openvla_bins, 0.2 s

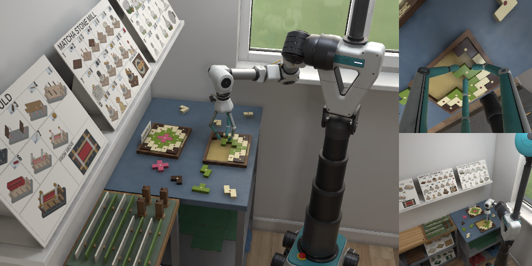R 118 17 2296, 7 84 54, 98 -15 11, 37, tips 0 -25 199, 22 12 199, -22 12 200. Base. Camera 2198, 0 -83 -55

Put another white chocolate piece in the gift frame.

141 113 148 129 109 115 55 128 127 129 128 128 128 128 128 128 128 128 128
